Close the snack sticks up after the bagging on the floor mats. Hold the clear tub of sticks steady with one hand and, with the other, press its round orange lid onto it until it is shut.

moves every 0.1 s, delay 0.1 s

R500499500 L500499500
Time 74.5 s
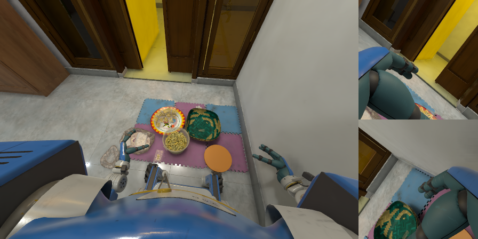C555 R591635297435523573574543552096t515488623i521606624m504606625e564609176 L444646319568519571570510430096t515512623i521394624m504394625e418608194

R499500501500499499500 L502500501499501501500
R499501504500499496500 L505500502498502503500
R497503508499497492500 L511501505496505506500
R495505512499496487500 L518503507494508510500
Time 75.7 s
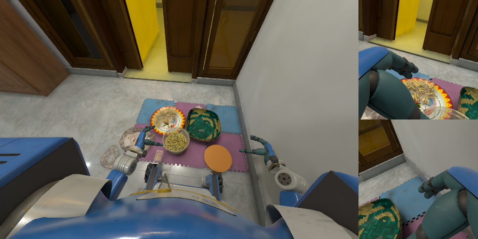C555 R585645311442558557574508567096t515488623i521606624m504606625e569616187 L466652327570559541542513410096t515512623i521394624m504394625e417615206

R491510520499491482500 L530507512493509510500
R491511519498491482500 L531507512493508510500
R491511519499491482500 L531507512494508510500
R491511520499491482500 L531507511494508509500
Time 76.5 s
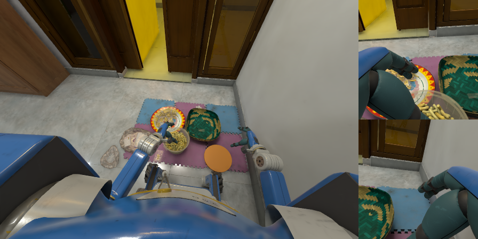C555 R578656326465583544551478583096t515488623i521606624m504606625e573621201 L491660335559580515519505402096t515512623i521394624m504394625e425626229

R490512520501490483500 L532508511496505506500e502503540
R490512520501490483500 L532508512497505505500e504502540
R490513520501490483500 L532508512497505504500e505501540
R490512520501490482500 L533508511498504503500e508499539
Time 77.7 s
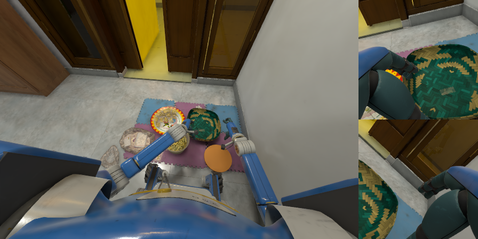C555 R571668344500591541504459591096t515488623i521606624m504606625e577625221 L519669344550587501506498400096t515512623i521394624m504394625e432626264

hold
hold
R500498499 L499498500
hold
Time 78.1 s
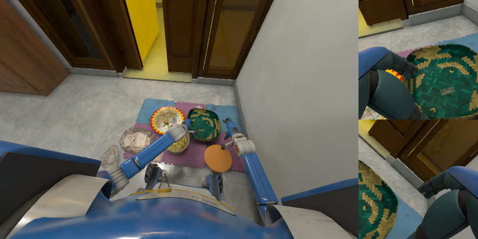C555 R571668344499591542505459591096t515488623i521606624m504606625e577625221 L519669344550587501506498400096t515512623i521394624m504394625e432626264

hold
R499498500
hold
hold
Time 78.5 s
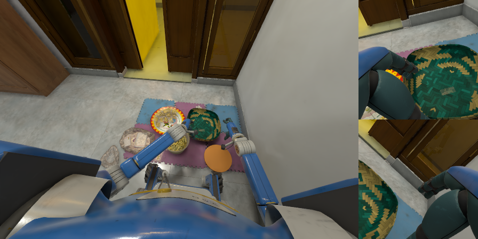C555 R571668344499591541505459591096t515488623i521606624m504606625e577625220 L519668344550587501506498400096t515512623i521394624m504394625e432626264

hold
B495500492
B486501476
B476502457
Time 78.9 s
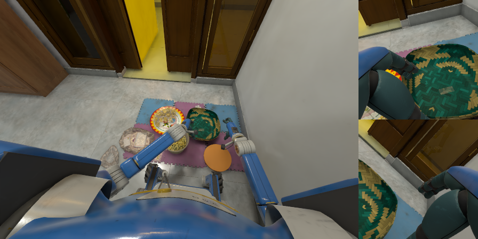C555 R572668343500591541505459591096t515488623i521606624m504606625e577625220 L520669343550587501505498400096t515512623i521394624m504394625e432626264

B468503445
B466503440
B468502444
B475502456
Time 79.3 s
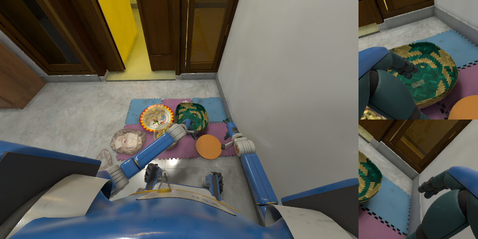C556 R578675342500591542506458591096t515488623i521606624m504606625e582632221 L527675343550587501504499400096t515512623i521394624m504394625e437633265

R500499500 B485501475
hold
hold
hold
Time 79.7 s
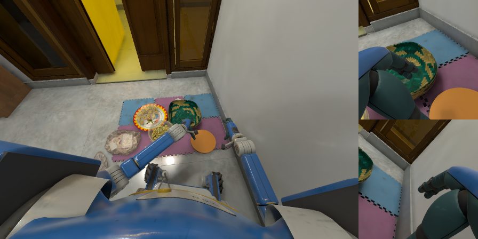C556 R576672343499591542504458591096t515488623i521606624m504606625e582629219 L524673343550587502506498400096t515512623i521394624m504394625e438630262

hold
hold
hold
hold
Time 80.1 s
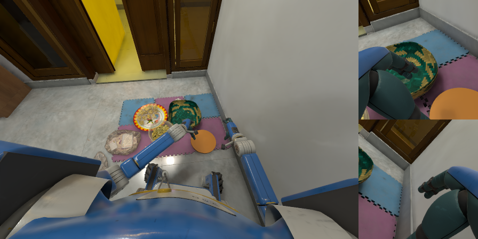C556 R576672342499591541504459591096t515488623i521606624m504606625e582629218 L524673342550587502506498400096t515512623i521394624m504394625e437630262

hold
hold
hold
hold
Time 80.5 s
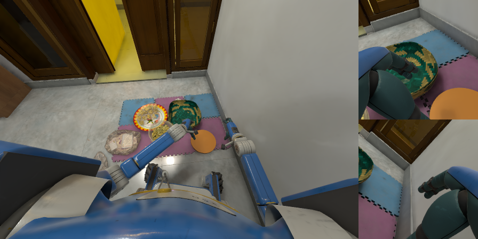C556 R576672342499591541504459591096t515488623i521606624m504606625e582629218 L524673342550587502506498400096t515512623i521394624m504394625e437630262

hold
hold
hold
R500499500 L500499500
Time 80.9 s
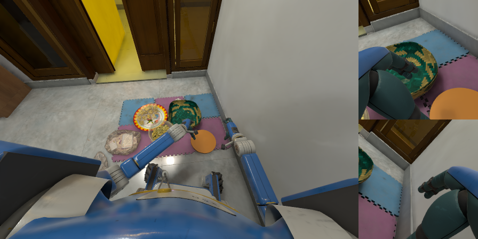C556 R576672342499591541504459591096t515488623i521606624m504606625e582629218 L524673342550587502506498400096t515512623i521394624m504394625e437630262

R500503500e500505500 L500504500e500505500
R500511500e500513500 L500512500e500513500
R500520500e500521500 L500520499e500521500
R500526500e500524500 L500525499e500524499
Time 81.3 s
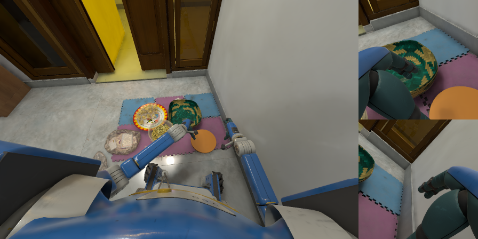C556 R576674342499591541504459591096t515488623i521606624m504606625e582629219 L524674342550587502506498400096t515512623i521394624m504394625e438630262

R499526500e499524501 L500526500e501524499
R499523500e499523500 L500523500e501523500
R500516500e501522499 L500516500e499522501
Re502514499 L500507500e499514501
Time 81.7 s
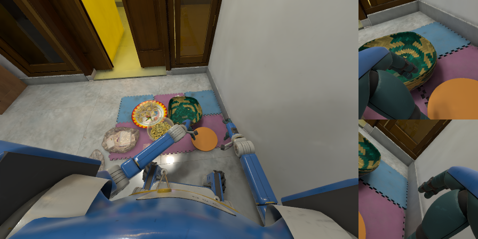C556 R573676341499591541505459591096t515488623i521606624m504606625e578630217 L521676341550587501505498400096t515512623i521394624m504394625e435631261

hold
hold
hold
hold
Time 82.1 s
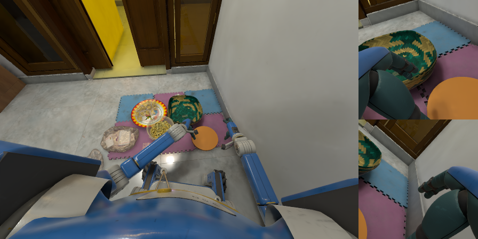C556 R575670346499591542504459591096t515488623i521606624m504606625e581627222 L523670345550587502506498400096t515512623i521394624m504394625e436628265

hold
hold
hold
R499502501498500500500 L500501501500500502500e500499505
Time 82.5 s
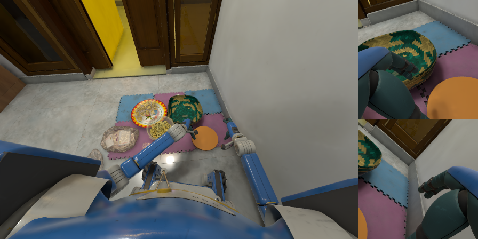C556 R575670346499591542504459591096t515488623i521606624m504606625e581627222 L523671345550587502506498400096t515512623i521394624m504394625e436628265

R498505503496500499500 L500505502500500506500e501497511
R497511506493500498500 L501511505500500511500e504495520
R496516508490500498500 L502516506500500515500e508492527
R497523508487500498500 L502522506500500517500e513491529
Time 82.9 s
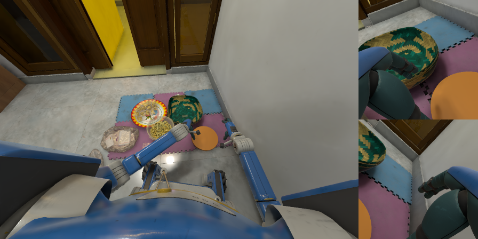C556 R574673347501594535504465593096t515488623i521606624m504606625e581627224 L523674347541591502506499400096t515512623i521394624m504394625e437627269

R497526508486501497500 L502525505500500519500e520492524
R498531506486501497500 L502529503500500519500e527494518
R498533505487500497500 L503532502499500520500e532495514
R500536503487500498500 L503536501499500519500e536494512
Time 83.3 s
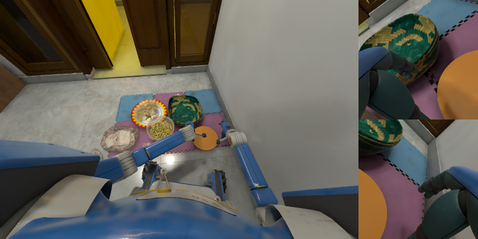C556 R573685349504598517503482598096t515488623i521606624m504606625e579628234 L522685348517599501507500400096t515512623i521394624m504394625e444624278

R499536502488500498500 L503536501500500518500
R499529502491501498500 L502528500500500513500
R499520501494500498500 L501519500500500509500
R500509500497500499500 L500509500
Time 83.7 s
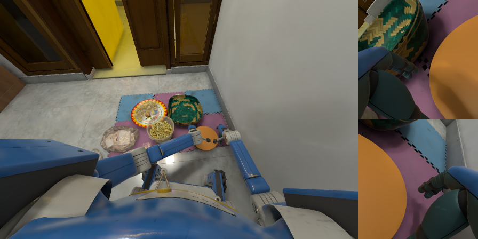C556 R573698349507600503504497600096t515488623i521606624m504606625e577627244 L523698348495600500507501400096t515512623i521394624m504394625e458621282

hold
R500499500
hold
hold
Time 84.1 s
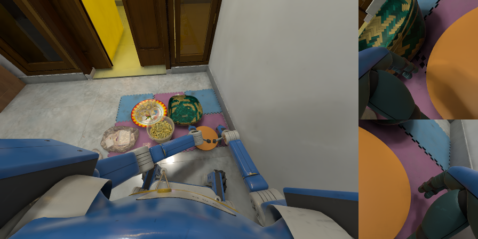C556 R573700349507600501503499600096t515488623i521606624m504606625e577627246 L522700348493600500507501400096t515512623i521394624m504394625e461620282

hold
hold
hold
hold
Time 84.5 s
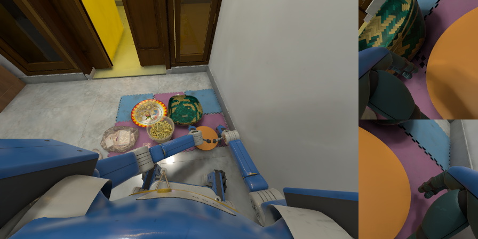C556 R573700349507600501503499600096t515488623i521606624m504606625e577627246 L522700348493600500507501400096t515512623i521394624m504394625e461620282

hold
hold
hold
hold
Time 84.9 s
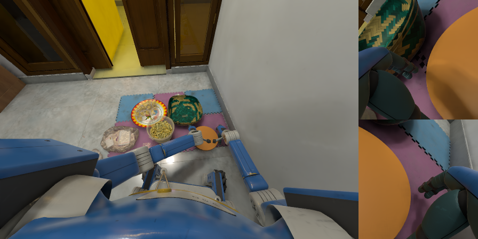C556 R573700349507600501503499600096t515488623i521606624m504606625e577627246 L522700348493600500507501400096t515512623i521394624m504394625e461620282

hold
hold
hold
hold
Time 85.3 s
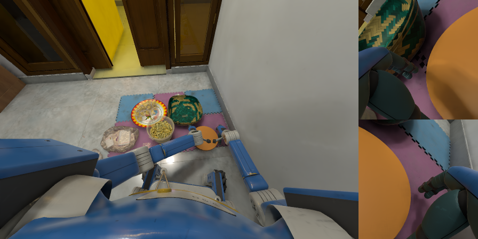C556 R573700349507600501503499600096t515488623i521606624m504606625e577627246 L522700348493600500507501400096t515512623i521394624m504394625e461620282

hold
R500502499 L501503499
R499506498 L502507498e506496504
R499508499 L502508498e506495506
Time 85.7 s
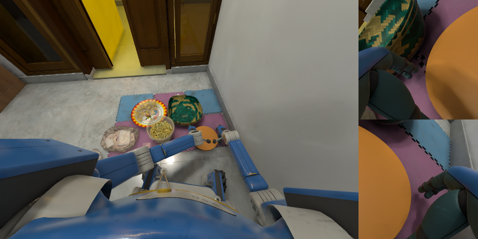C556 R573701349507600501503499600096t515488623i521606624m504606625e577627246 L523701348493600500506501400096t515512623i521394624m504394625e461620282

R499506500 L501506499e504495507
R500504500 L501503500e503497505
L500502500e502497505
L500500500e501498503
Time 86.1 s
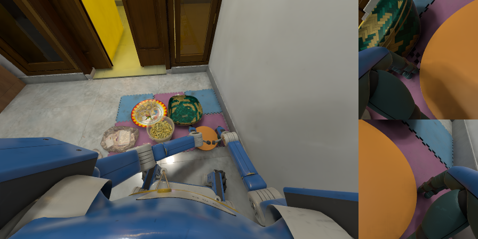C556 R572704349507600501503499600096t515488623i521606624m504606625e576627247 L523704348493600500507501400096t515512623i521394624m504394625e463619285

R500499500 Le500499502
L500500500500500500500
hold
hold
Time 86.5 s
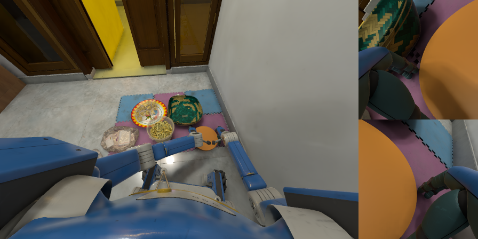C556 R572705352507600501503499600096t515488623i521606624m504606625e576627250 L523705351493600501507501400096t515512623i521394624m504394625e463619288

hold
hold
hold
hold
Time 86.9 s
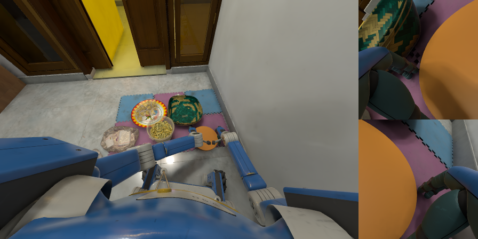C556 R572705352507600501503499600096t515488623i521606624m504606625e576627250 L523705351493600501507502400096t515512623i521394624m504394625e463619288

hold
Rt500501500i500499500m500499500 L500499500t500499500i500501500m501501500
R498499499t500505501i500497501m500498500 L502499499t500495501i500503501m500502500
R497499499t500514504i500491503m500494501 L503498499t500486504i500509503m500506501e502498504
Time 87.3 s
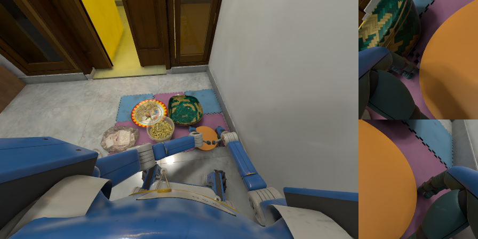C556 R573704349507600501503499600096t515488623i521605624m504606625e576627247 L523704348493600501507501400096t515512623i521395624m504394625e463618285

R495499499t500520504i500487503m500491500 L505498499t500480504i500513503m500509501e503496506
R495499500t500512503i500492502m500493501 L504498500t500488503i500508502m500506501e503496507
R495499500t501506501 L504499500t501497501i500502501m500501500e504496505
R495500500t502501500i501500500 L504500500m500500499e506496504
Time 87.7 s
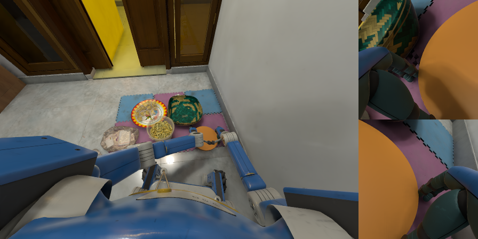C556 R572704349507600501503499600083t513499626i520597627m504598626e575627247 L524704348493600501506501400083t513500626i520403627m504401626e463617287

R495500500500501500500t502499500i501501500m500501500 Lt502502500i501500500e507497503
Rt502498500 Lt502503500i501499500
Rt503498500i501501500 Lt502503499i501498499m500499500
Rt503498500m501502500 Lt502503499i501497499
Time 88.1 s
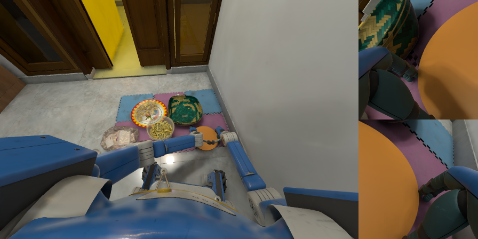C556 R571704349506600501503499600086t512497625i520598626m503598626e575627247 L525704348494600501506501400086t513503625i520403627m504401625e463616289

L503499498
Rt503498500i501501500 Lt502502500i502497499m500499500
Rt503497499i501503499m501504499
Rt503497499 L503499499500499501500t502501500
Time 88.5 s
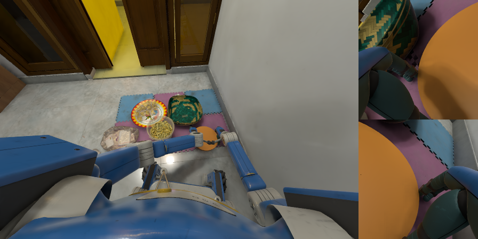C556 R571704349506600501503499600090t512494625i520599626m504599626e575627247 L525704348494600501506501400090t513506625i519403627m504400625e463617289

R497499500500501503500 L502498499500499497500
R499498500500501508500m500502500 L501497499500499492500
R500497500500500513500t503502501i501500500m500498501 L500497499500499487500
R500496500499500515500t503502501 L500496499500500484500t502500500
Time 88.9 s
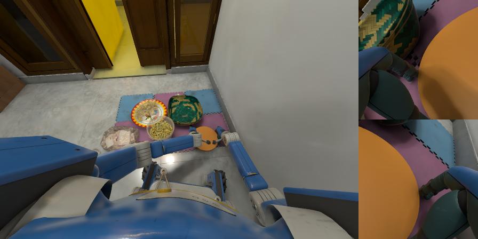C556 R571704348499600501504499600095t512491624i520600626m504603625e577627247 L525704348501600501507501400090t513507624i520403627m504400625e460617288

R500494500500500515500 L499495499500500483500i501496499
R500492500500500514500 L499492499500500482500
R499483501500500511500t503501501i501503499 L499483500501500484500t502502500i501495499m500497500
R498473501500500508500t503499500i501504499m500503499 L499472500501500487500e470501499
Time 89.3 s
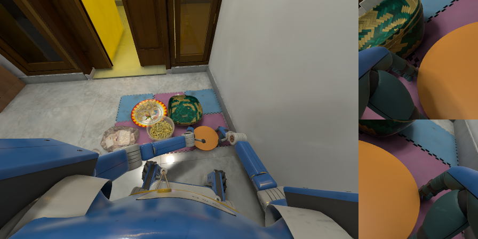C556 R571702348480598501504500600093t512492624i520599626m504600626e584624247 L525702348523597501507499400092t513507624i520401626m504400625e450620286

R496468501500500505500 L498468500500500492500
R495471500500500504500 L498471500500500495500
R496480500m500501500 L499480500
hold
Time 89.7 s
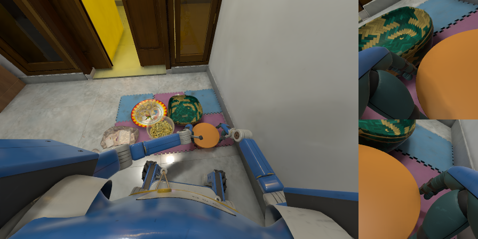C556 R570691349474597501504500600096t513491624i520603625m504603625e588623245 L524691348532595501507499400096t513509624i520397625m504397625e439620286

hold
hold
hold
hold
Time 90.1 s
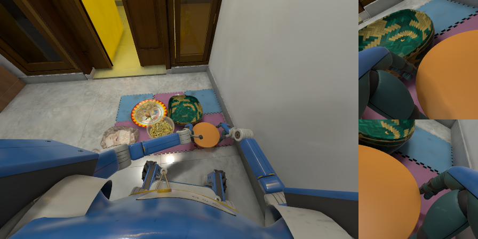C556 R570690348473596500504501600096t513491624i520603625m504603625e588623244 L524690348533595501507499400096t513509624i520397625m504397625e438620286

hold
R497491501500500501500 L499491500500500499500
R495483501500500502500 L496483500500500497500
R489470501500500505500 L490470501500500494500
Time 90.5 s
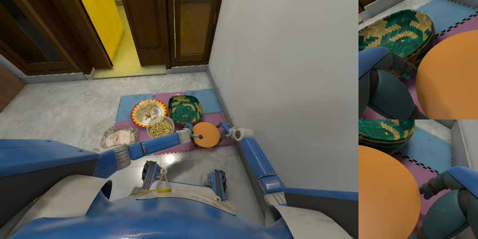C556 R569689349473596500504501600096t513491624i520603625m504603625e588623244 L523689348533594501507499400096t513509624i520397625m504397625e438620286

R483461502500500507500 L483461502501500492500e465492500
R474456503500500511500 L473456503501501490500
R466458504500500513500 L464458503500501489500
R458465504500500514500t503503501i501497500m500497500 L456465503500500488500
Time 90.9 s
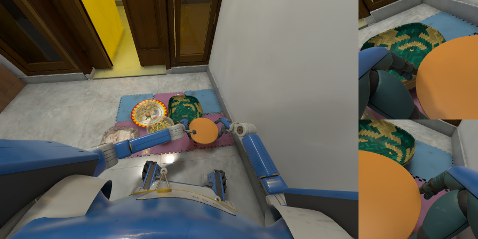C556 R562675349463593500503501600096t513490624i520603625m504603625e589623243 L515675349543590502507499400096t513509624i520397625m504397625e425617285

R453472505500500514500 L452471504500500489500
R450480505500500512500 L449479504500500492500e450477489
R447485505500500509500 L447483505500500494500e453472491
R445490505500500506500 L446488505e457471491
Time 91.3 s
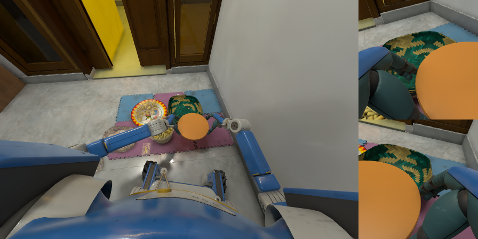C556 R544665351447585500503502600095t513491624i521602625m504601625e584625245 L497665350554584502507498400096t513509624i520397625m504397625e405610281

R443492506 L445491505e461470491
R444495506500500502500e481502514 L446495505e466469491
R443497506e490497518 L446496505e469468492
R444500505e493495521 L446498505e472468492
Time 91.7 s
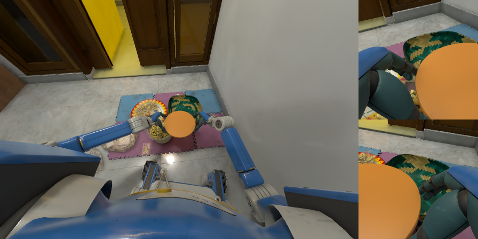C556 R522662353444583499503503600095t513491624i521602625m504601625e574627249 L476662352556583502507497400096t513510624i520396625m504397625e390599277

R443501505501501501500e492495524 L446500505e476468493
R445502505e493493526 L448502505e480470496
R449503505e493491529 L451502504e484472498
R461503504e494491525 L463501503e489478500
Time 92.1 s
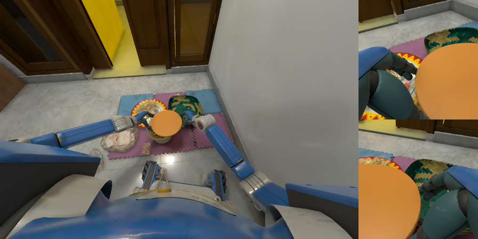C556 R501663355443582500503502600095t512491624i521602625m504601625e572625258 L454663354556583502507497400096t513509624i520396625m504397625e380586275

R474502502e497492518 L475500502
R487500501 L489499501
hold
R499499500500500501500
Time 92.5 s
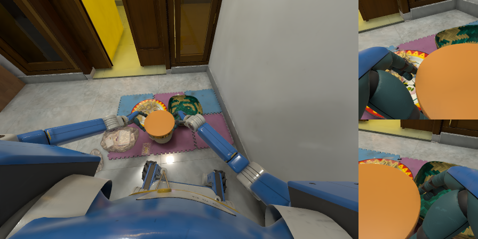C556 R492664356443582500503502600095t513491624i521602625m504601625e570622266 L445664355556583502507497400096t513510624i520396625m504397625e377580275

R500499500
hold
hold
hold
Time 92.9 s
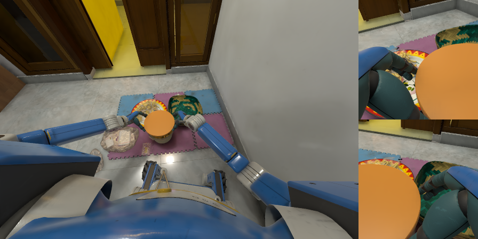C556 R492664356442582500503503600095t513491624i521602625m504601625e570622266 L445664355556583502507497400096t513510624i520396625m504397625e377580275

hold
hold
hold
R500500500 L502500499
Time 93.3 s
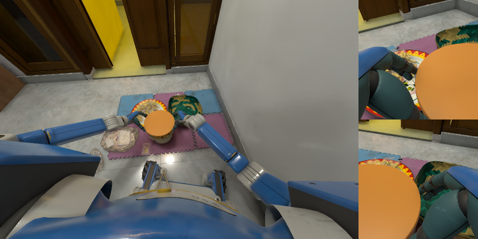C556 R492664356442582500503503600095t513491624i521602625m504601625e571622266 L445664355556583502507497400096t513510624i520396625m504397625e377580275

R501507499501500500500 L503507498501501500500
R501516497 L503515497
R501523496501500500500 L504521496502500500500
R501524497 L503522496
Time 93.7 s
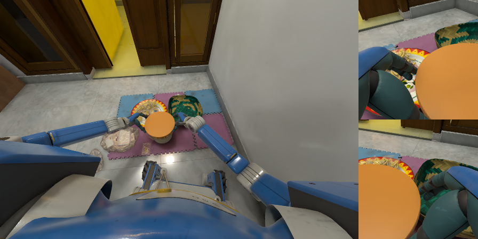C556 R492668356442582500503502600095t513491624i521602625m504601625e570622265 L445668355555583502506498400096t513510624i520396625m504397625e378582274

R501520498501500500500 L503518497
R500513499 L502512499
R500508500 L502507501
R499504502 L501503502
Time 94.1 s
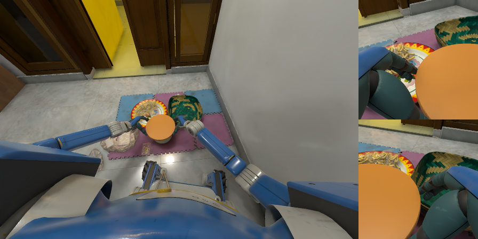C556 R492676355442582501503501600095t513491624i521602625m504601625e569623264 L446675354556583503507499400096t513510624i520396625m504397625e381589272

R498502501t502503501 L501500501
R497500499 L500499498
R499499497 L501499496
R501499496 L503499496
